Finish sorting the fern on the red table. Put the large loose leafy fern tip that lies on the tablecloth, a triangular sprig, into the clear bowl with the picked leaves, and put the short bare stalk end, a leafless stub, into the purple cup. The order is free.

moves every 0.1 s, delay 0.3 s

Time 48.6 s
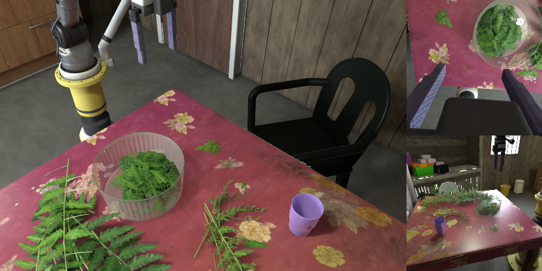C544 R476597421500600500431500428080e425540473

hold
R502504501
R504511502500499500500
R509522505500498500500
R514533508500497500500
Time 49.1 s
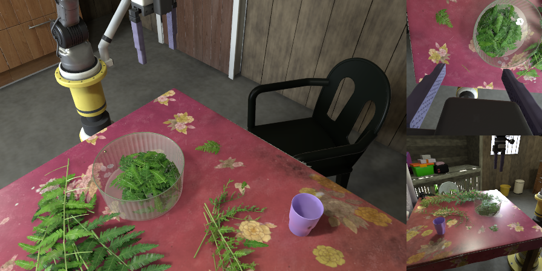C544 R476597421500600500431500428080e425540473

R517541510500496500500
R518544510500495500500
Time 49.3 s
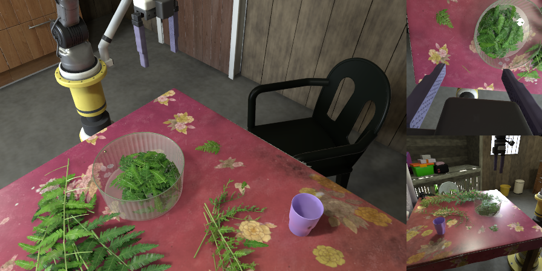C544 R477601422500600500432500427080e425540473

R519545510500494500500
R518546510500493499500
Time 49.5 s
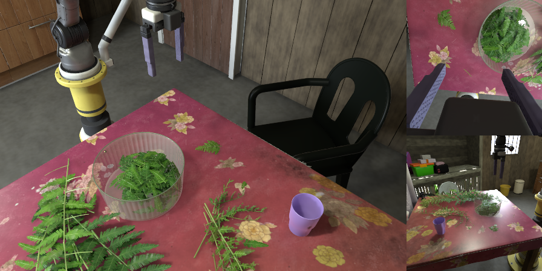C544 R481609424500600500434500425080e427541473

R518546510500493499500
R518545510500493500500
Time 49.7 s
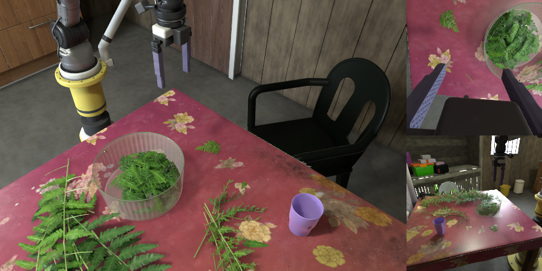C544 R485619426499600500437500422080e430543473

R518545510500493500500
R518546509500493500500
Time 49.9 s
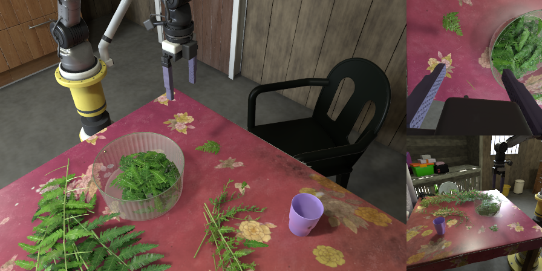C544 R489629428500600500441500419080e433545472

R518546509500494499500
R517546509500495499500
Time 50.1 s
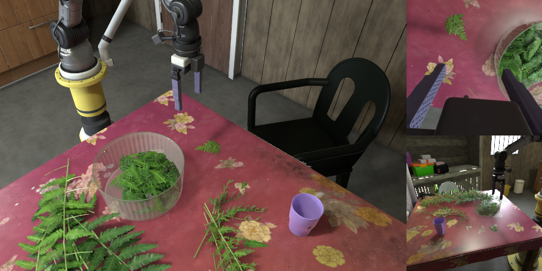C544 R493639430499600500446500416080e438548471

R516546509500495500500
R516546509500495500500
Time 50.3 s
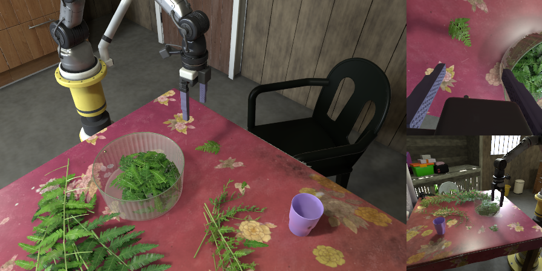C544 R497650432499600500450500413080e443552469

R514543508
R511539506500499499500
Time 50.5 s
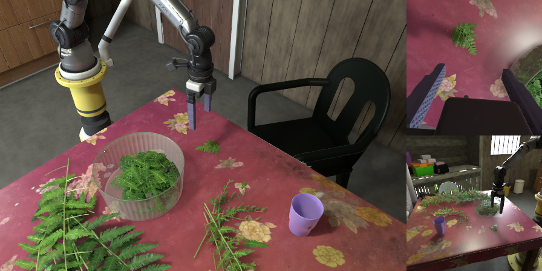C544 R501660434499600500453500412080e448557468

R508530504
R504519502
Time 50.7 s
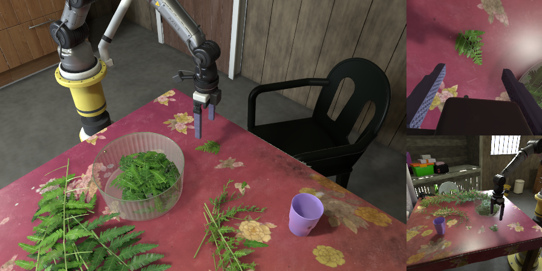C544 R504670436499600500456500410080e453563467

R502509501
R500503500
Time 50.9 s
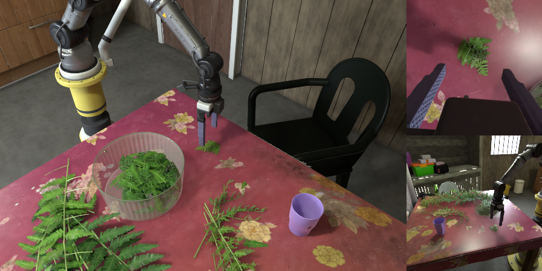C544 R506678438500600500457500410080e457568466

hold
hold
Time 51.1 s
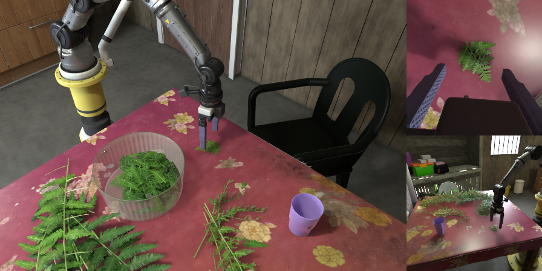C544 R507682438500600500457500410080e459571465

R500501500500500500496
R501505500500502500500
R501510500500504500500
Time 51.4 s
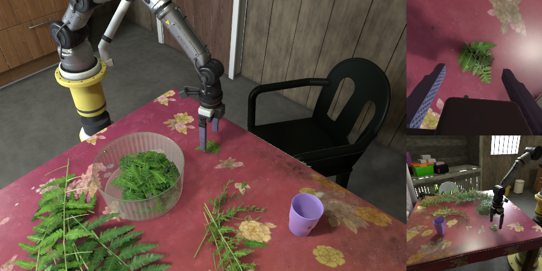C544 R507682438500600500457500410080e459572465

R501513499500505500500
R501514499500504500500
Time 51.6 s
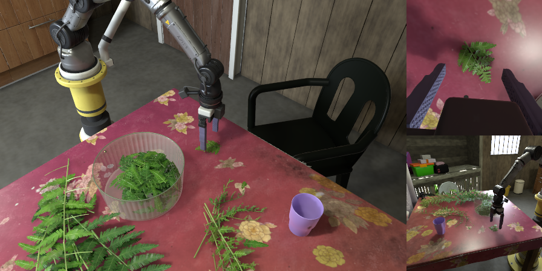C544 R507682438500600500457500410076e459572465

R500512500
R500509500500501500500
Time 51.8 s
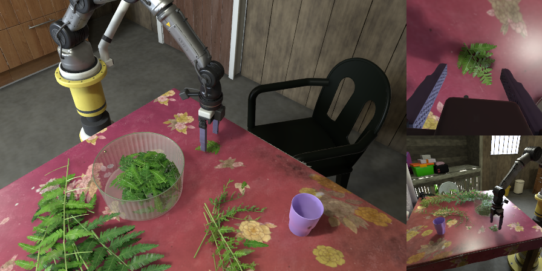C544 R507684438500600500454500411076e460573465

R500506500
R500504500
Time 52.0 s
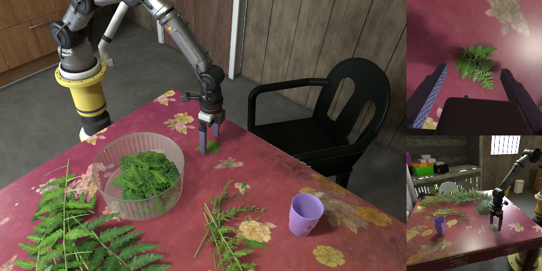C544 R508687438500600500451500413076e461575464

hold
hold
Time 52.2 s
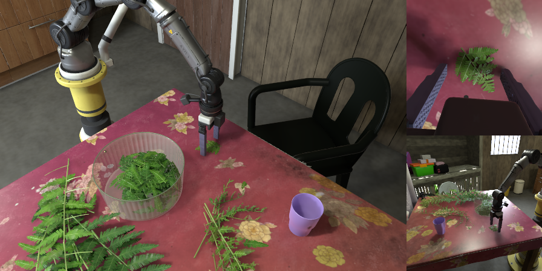C544 R508689438500600500451500413076e462576464

R500501500500500500496
hold
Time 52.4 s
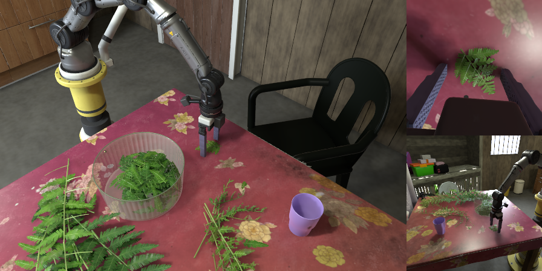C544 R508690438500600500450500413076e462577464

hold
R500501500500500500496
hold
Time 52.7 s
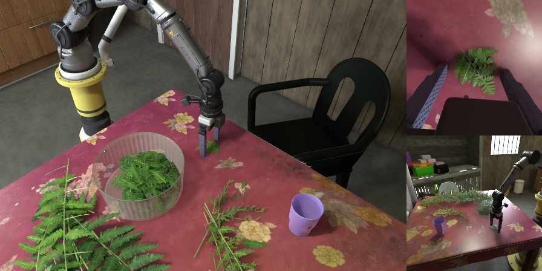C544 R508690438500600500450500413076e462577464

R500501500500500500496
hold
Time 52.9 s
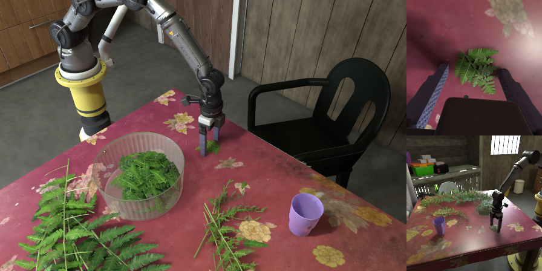C544 R508690438500600500450500413072e462577464

R500501500500500500496
hold
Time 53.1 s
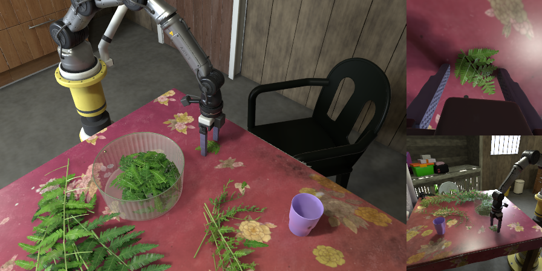C544 R508690438500600500450500413068e462577464

R499501501500500500496
hold
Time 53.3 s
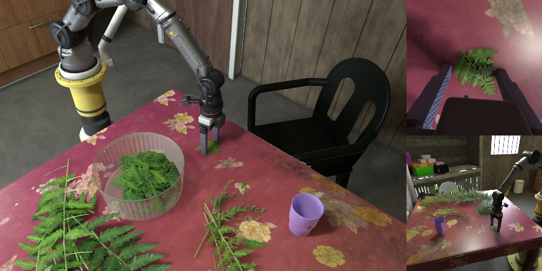C544 R508690438500600500450500413064e462577464

R500501500500499500496
hold
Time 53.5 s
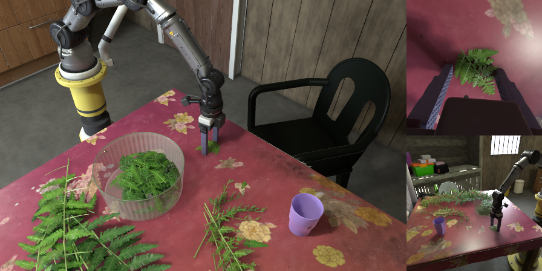C544 R508690438500600500450500413060e462577464

R500501500500500500496
R500499500500500500505
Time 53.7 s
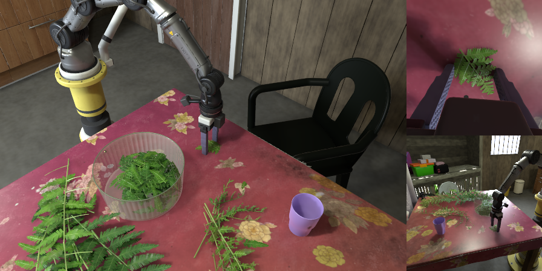C544 R508690438500600500450500413056e462577464

R500495500
R500487500500500500505
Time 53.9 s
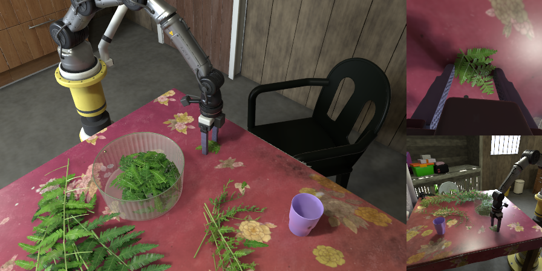C544 R508690438500600500451500413055e462577464

R500479500
R500477500
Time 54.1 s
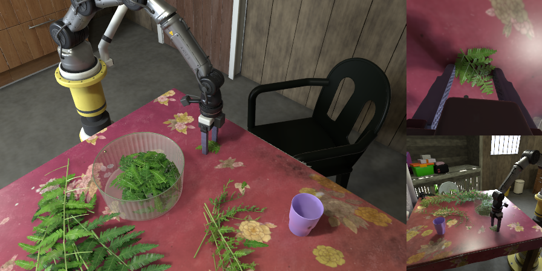C544 R508690438500600500451500413053e462577464

R501481500500500500505
R500488500
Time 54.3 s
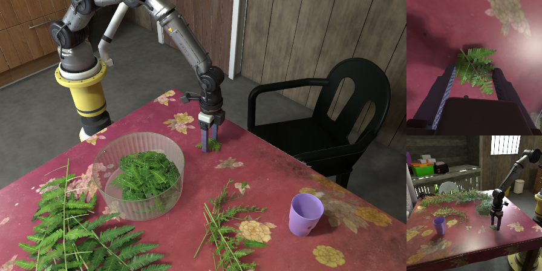C544 R508686438500600500451500413052e461575464

R500494500
hold
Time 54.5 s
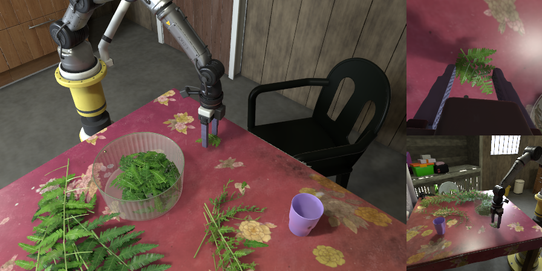C544 R508681438500600500451500413052e460572465

hold
hold
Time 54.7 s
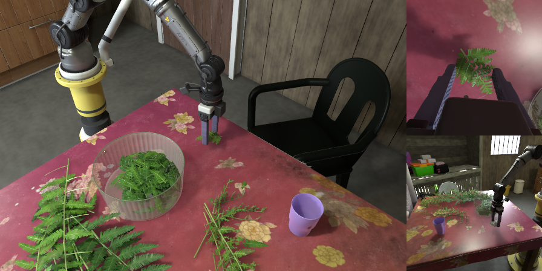C544 R508679438500600500451500413051e459570466

R500493499
R499484499500499500500
R495472495500498500500
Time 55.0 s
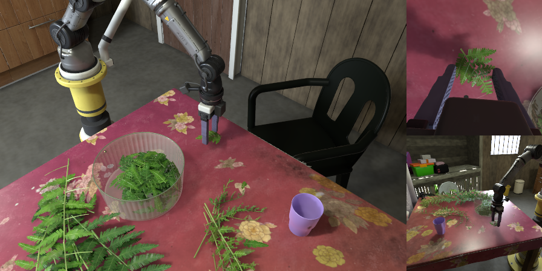C544 R508679438500600500451500413051e459570466

R488464491500496500500
R480464484500495500500
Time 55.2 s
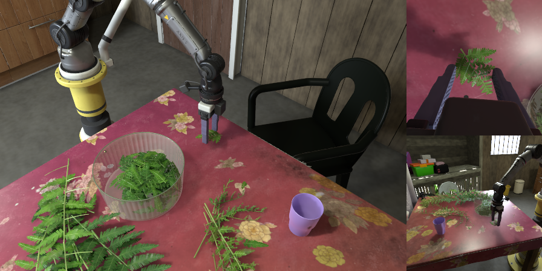C544 R508677438500600500451500413051e458570466

R473469478500494501500
R467478474500494501500
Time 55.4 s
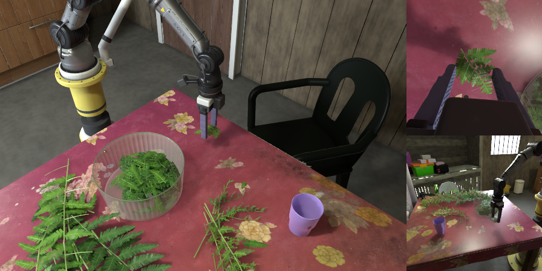C544 R506670436500600500453500412051e456566467

R464486472500493500500
R463493470500493500500
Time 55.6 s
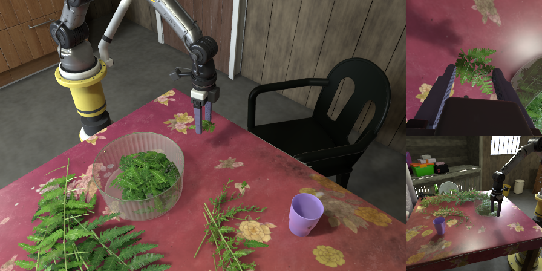C544 R501662432501600500457500410051e451561467

R463497469500493501500
R462500469500494501500
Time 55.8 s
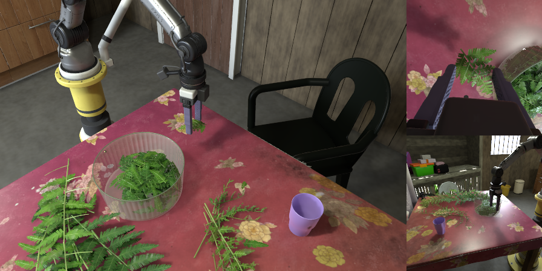C544 R493658426500600500461500408051e445557465

R462503469500494500500
R462508470499494500500
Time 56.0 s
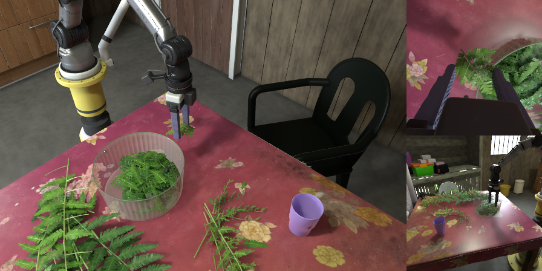C544 R485657420501600500466500406051e440555462

R464513471499495501500
R470519476
